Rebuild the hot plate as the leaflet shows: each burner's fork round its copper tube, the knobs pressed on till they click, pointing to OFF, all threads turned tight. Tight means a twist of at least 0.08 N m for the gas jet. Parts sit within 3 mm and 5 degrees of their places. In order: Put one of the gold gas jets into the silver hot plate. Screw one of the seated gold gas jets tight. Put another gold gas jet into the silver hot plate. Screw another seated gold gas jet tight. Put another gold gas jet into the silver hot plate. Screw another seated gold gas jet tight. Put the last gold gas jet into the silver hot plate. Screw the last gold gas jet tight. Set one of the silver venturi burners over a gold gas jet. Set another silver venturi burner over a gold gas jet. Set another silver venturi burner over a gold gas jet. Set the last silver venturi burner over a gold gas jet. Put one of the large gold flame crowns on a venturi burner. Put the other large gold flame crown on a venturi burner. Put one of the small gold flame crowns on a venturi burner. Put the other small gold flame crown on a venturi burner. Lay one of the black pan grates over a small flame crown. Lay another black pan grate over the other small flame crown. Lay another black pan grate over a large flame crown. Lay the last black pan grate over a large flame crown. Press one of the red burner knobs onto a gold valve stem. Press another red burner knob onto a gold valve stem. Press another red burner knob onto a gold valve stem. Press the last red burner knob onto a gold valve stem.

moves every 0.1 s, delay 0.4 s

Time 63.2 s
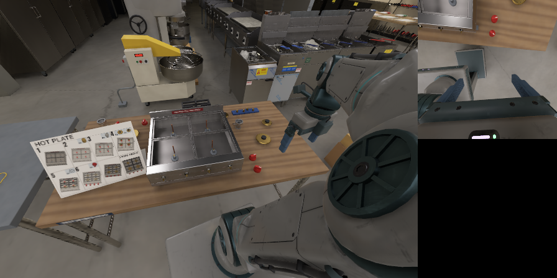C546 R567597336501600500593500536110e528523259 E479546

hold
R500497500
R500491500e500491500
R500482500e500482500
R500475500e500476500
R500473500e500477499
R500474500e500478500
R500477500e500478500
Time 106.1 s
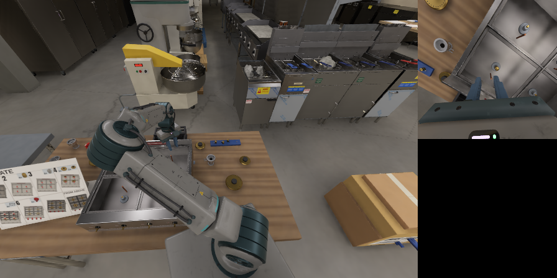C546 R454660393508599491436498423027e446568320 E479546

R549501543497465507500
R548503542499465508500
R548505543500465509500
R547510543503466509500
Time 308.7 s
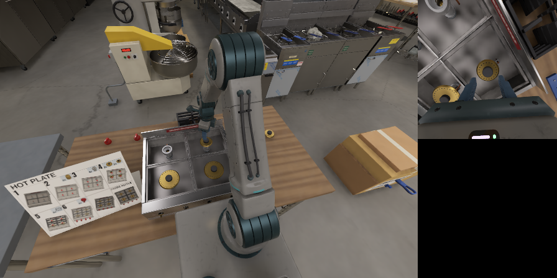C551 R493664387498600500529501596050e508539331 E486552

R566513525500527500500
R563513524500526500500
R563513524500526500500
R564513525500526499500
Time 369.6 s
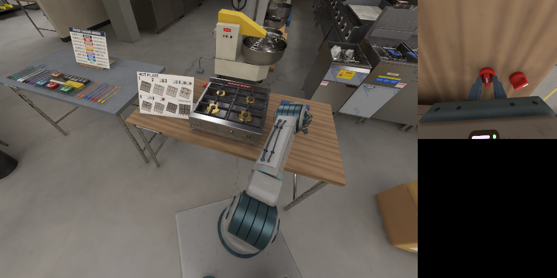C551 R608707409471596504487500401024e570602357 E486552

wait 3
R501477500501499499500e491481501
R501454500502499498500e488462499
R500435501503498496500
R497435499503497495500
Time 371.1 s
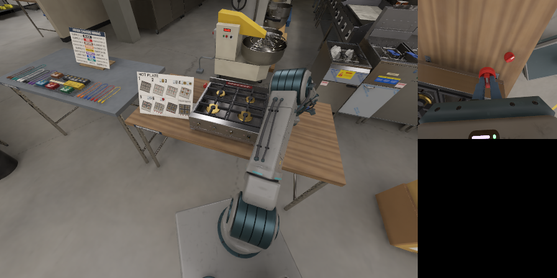C551 R596667408491598515501516401011e544557348 E486552

R436496493510485477500
R435497493510484477500
R435498493511484477500
R434499494511483477500e433506486
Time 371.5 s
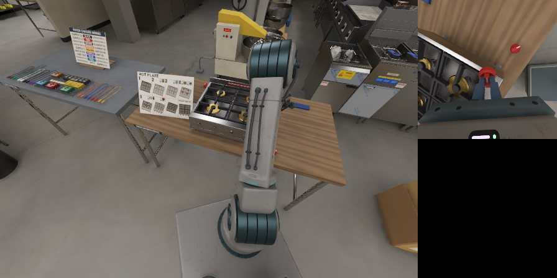C551 R571661406516594531527526407011e523541337 E486552

R434501495512482476500
R434503495512482476500
R433507495513481476500
R433512495514480476500
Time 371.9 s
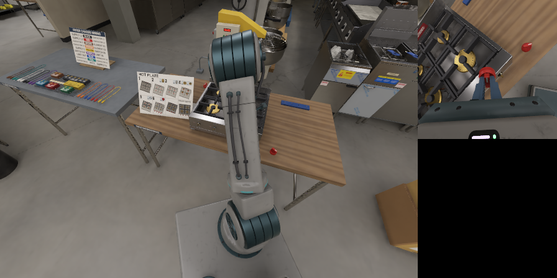C551 R545659403534580549555526420011e498540330 E486552

R439522495515480478500
R447534496514482480500
R466549498511486485500
R485558502507491490500
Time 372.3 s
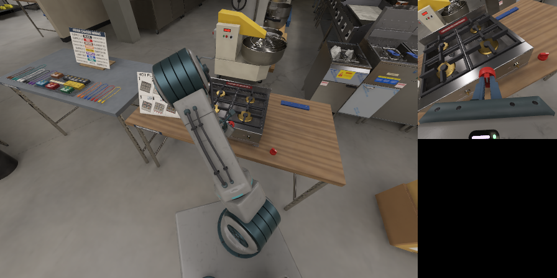C551 R518661402541557571580515442011e470552325 E486552

R502550512504495495500
R508534521502497498500
R507515517
R503505507
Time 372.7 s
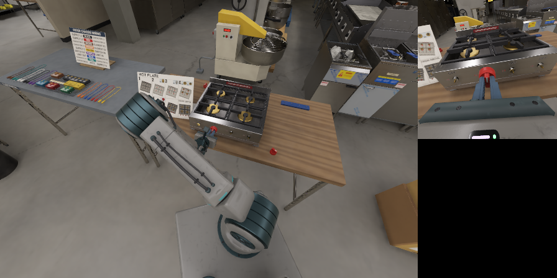C551 R500673401535535587592502462011e452573324 E486552

hold
hold
hold
R499497506
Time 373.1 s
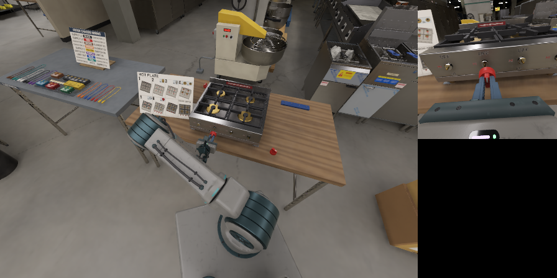C551 R502689406532530590594499467011e449592332 E486552

R498494512
R499494515
R502496513
R503498511499499500500
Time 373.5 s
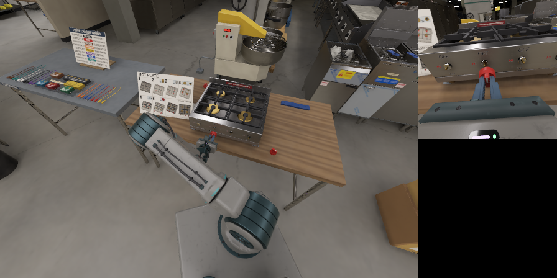C551 R502688407532530590594499467011e449592332 E486552

R503499510
R502500506
R500500503
hold
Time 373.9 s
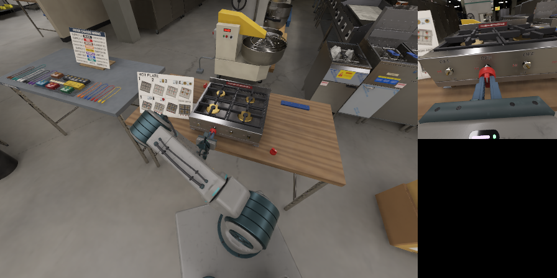C551 R502686412532530590594499467011e451590334 E486552

hold
R501500504
R502500508
R503500511
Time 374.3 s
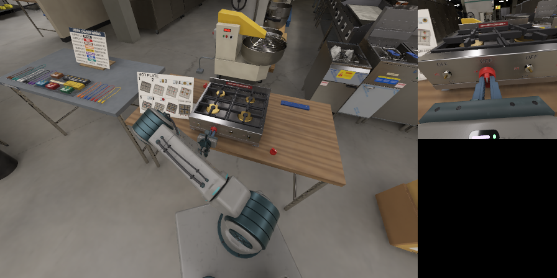C551 R502686414532531590594498467011e452590335 E486552

R504499514
hold
hold
R503500513501500501500
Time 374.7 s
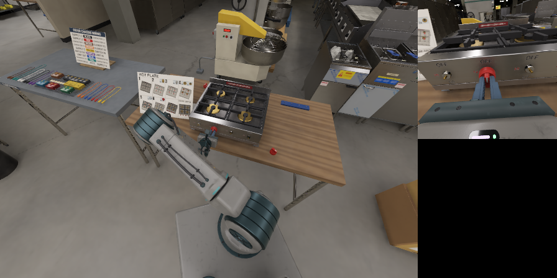C551 R503686415532531589594498467011e453590336 E486552

hold
hold
R502500509
R500500505
R499500501
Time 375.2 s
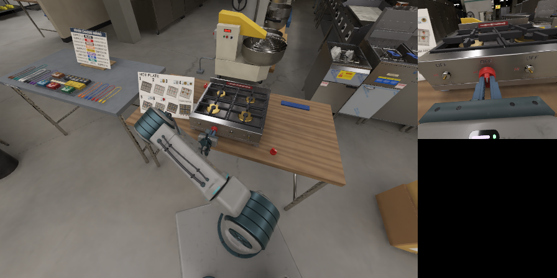C551 R503686416532531589594498466011e453590337 E486552

R498499497
R498499496
hold
R498499497
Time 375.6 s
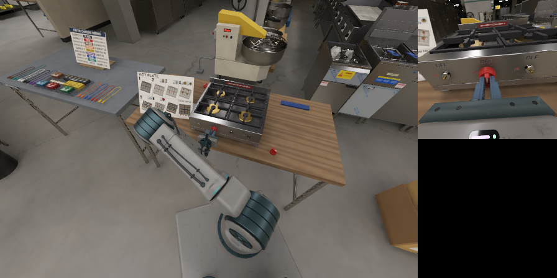C551 R503687415532531590594498467011e453590335 E486552

R497499497
hold
R497499496
R497499496500499500515
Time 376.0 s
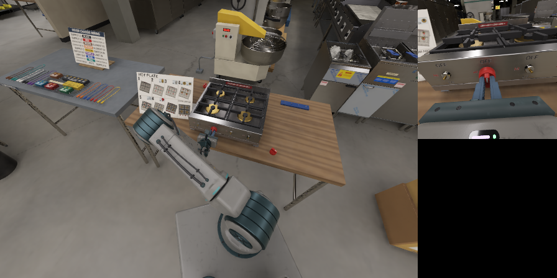C551 R502687414532531590594498467011e452590335 E486552

hold
hold
R502500500
R501500497
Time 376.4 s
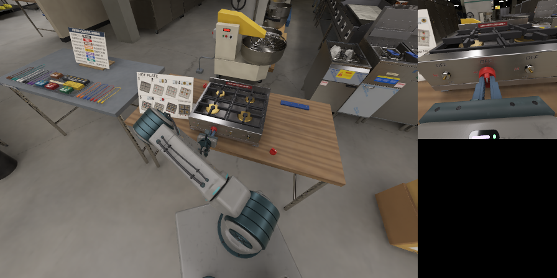C551 R502687414532531590594498467026e452590335 E486552

R499500490500501500500
R495500481
R491500472
R491500473
